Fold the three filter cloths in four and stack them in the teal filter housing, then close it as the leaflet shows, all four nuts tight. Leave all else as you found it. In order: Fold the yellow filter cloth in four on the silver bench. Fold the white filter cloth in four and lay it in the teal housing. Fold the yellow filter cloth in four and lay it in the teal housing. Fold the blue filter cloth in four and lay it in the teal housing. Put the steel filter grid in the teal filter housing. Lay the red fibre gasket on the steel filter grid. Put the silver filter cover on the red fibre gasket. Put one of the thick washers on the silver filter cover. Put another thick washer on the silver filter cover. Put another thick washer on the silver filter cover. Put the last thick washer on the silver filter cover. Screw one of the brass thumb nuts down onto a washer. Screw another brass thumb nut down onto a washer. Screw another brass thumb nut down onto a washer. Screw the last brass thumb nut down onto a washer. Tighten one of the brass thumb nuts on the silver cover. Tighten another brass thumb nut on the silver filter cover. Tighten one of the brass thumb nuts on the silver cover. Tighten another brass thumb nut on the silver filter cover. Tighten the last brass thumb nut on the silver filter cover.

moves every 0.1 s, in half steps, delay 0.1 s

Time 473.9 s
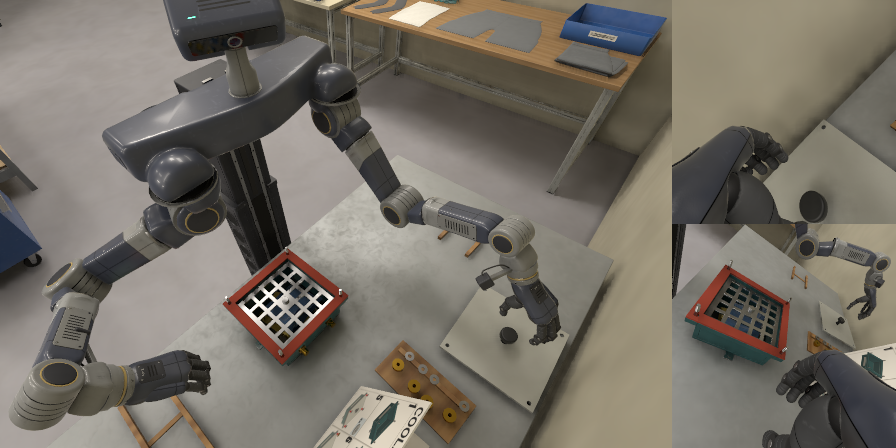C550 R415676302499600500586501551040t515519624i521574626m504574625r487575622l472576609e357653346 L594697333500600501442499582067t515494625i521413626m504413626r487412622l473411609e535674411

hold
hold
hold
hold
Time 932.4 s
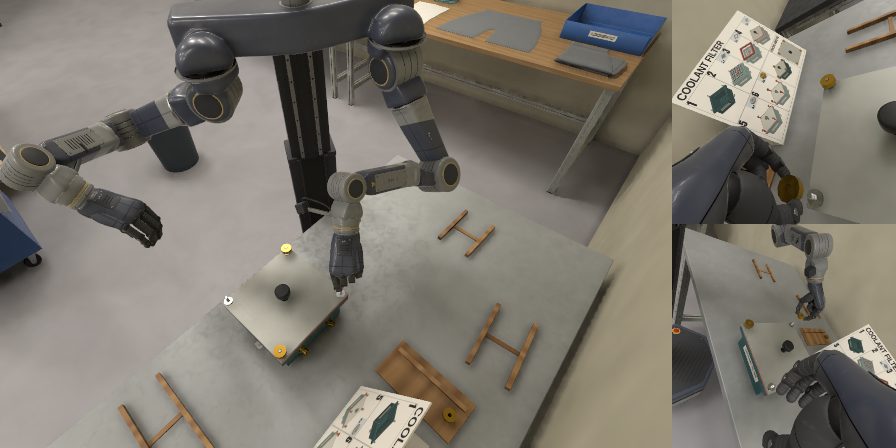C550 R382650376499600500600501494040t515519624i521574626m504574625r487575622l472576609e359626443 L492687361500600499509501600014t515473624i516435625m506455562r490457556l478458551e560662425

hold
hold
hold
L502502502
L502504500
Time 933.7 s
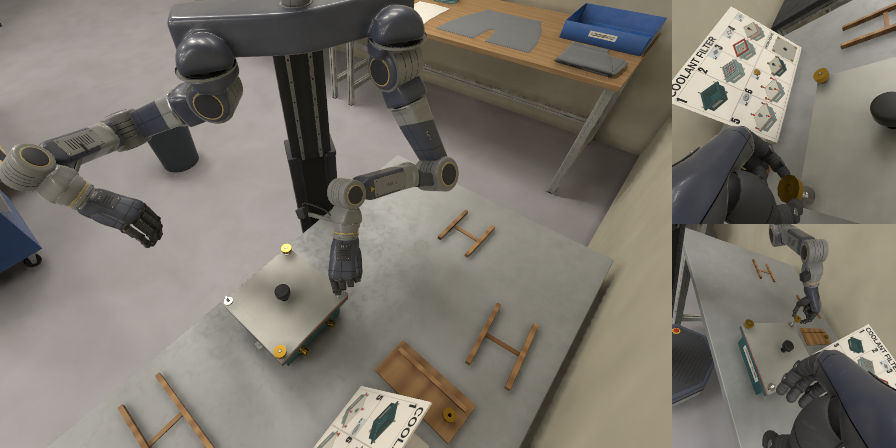C550 R382650376499600500600501494040t515519624i521574626m504574625r487575622l472576609e359626443 L492692362500600500510500599014t515473624i516435625m506455562r490457556l478458551e560663427

L502506502
L502504502
hold
hold
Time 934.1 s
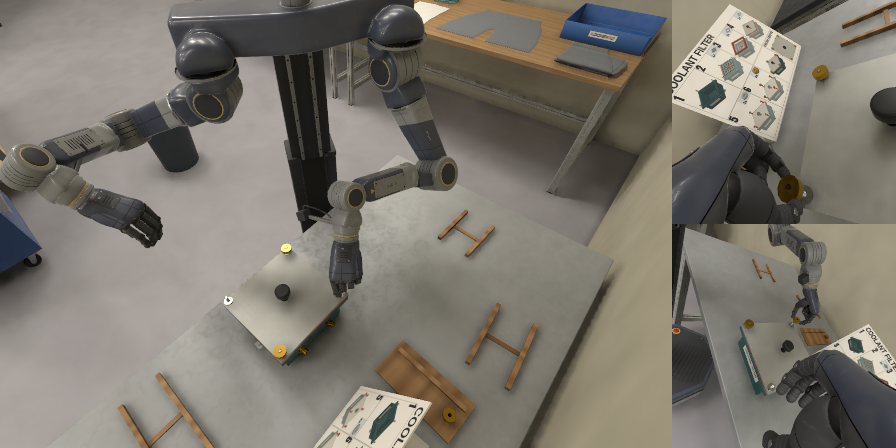C550 R382650375499600500600501494040t515519624i521574626m504574625r487575622l472576609e359626443 L492694361500600500510500599014t515473624i516435625m506455562r490457556l478458551e560664428

hold
L502500504
L502504504
L502506502
L502506502
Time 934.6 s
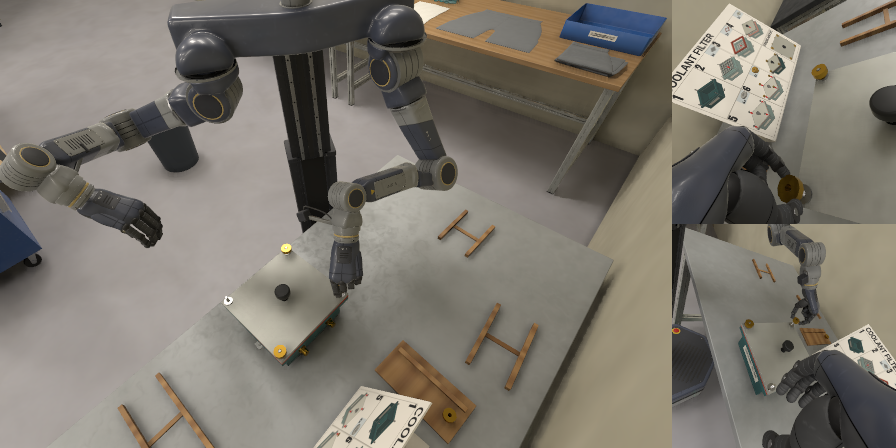C550 R382650375499600500600501494040t515519624i521574626m504574625r487575622l472576609e359626443 L492694361500600500510500599014t515473624i516435625m506455562r490457556l478458551e560664429

L500504502
L500504502
L502506502
L502506502
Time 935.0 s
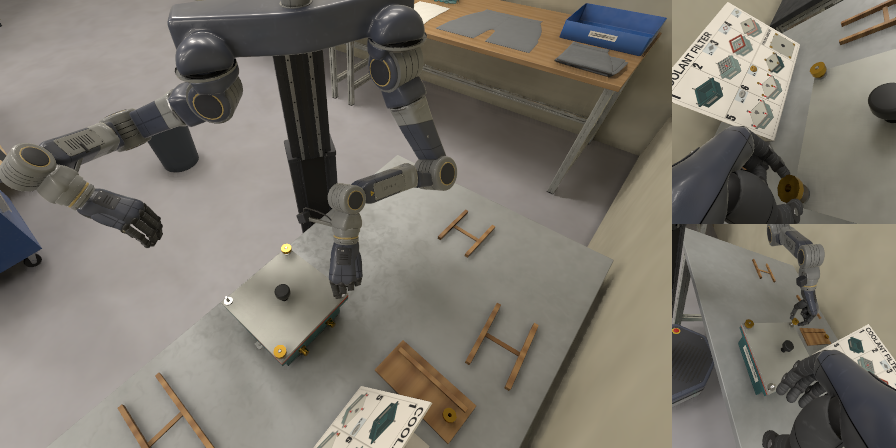C550 R382650375499600500600501494040t515519624i521574626m504574625r487575622l472576609e359626443 L492696361500600500510500599014t515473624i516435625m506455562r490457556l478458551e559664429

L502504502
L502504504
L502504504
hold
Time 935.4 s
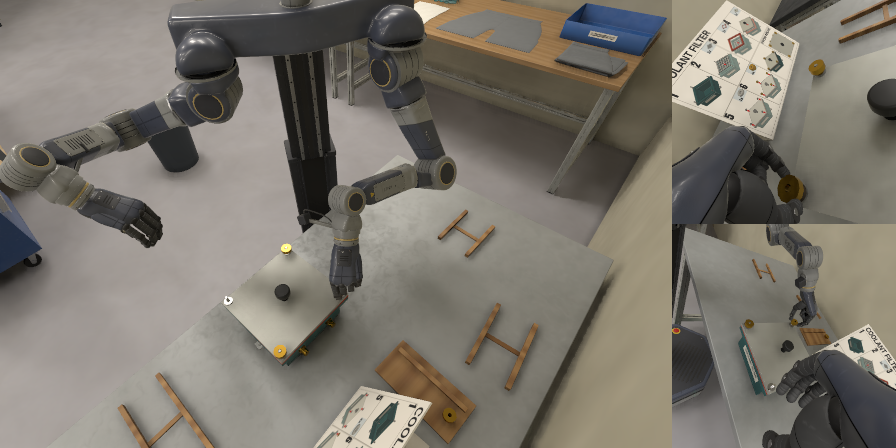C550 R382650376499600500600501494040t515519624i521574626m504574625r487575622l472576609e359626443 L492697361500600500510500599014t515473624i516435625m506455562r490457556l478458551e559664430

hold
hold
hold
L502500502
L502502502
hold
L502502502
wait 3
Lt501495499i501505499m500500501r500500501l500500501
Lt500504500i500496500m500500502r500501502l500501502
Lt500505500i500495500m500500503r500501502
Li499496500r500501502l501501502
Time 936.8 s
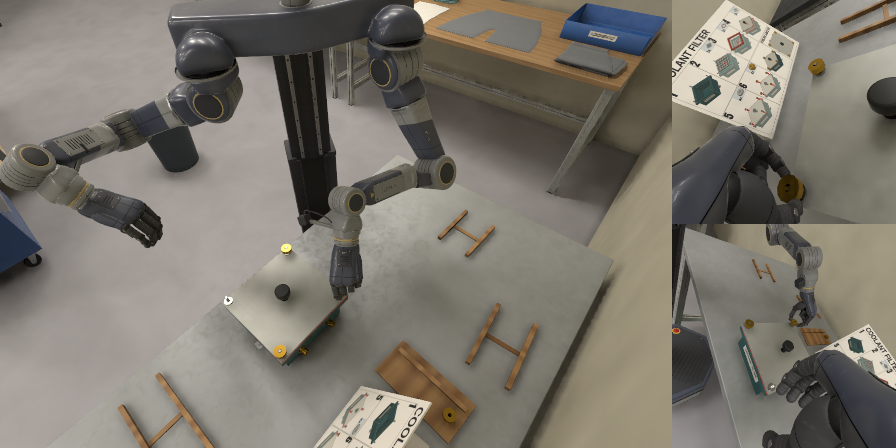C550 R382650376499600500600501494040t515519624i521574626m504574625r487575622l472576609e359626443 L492698361500600500510500599014t515473624i516434625m506455563r490457556l478458551e559665430

Lt501502500m500500502r500500502
Lt502500500m500501502l501500502
Lt502499500i500501500r500500501
Lt501494499i500505499m500500502r500500501
Lt500489498i501511498r500500501
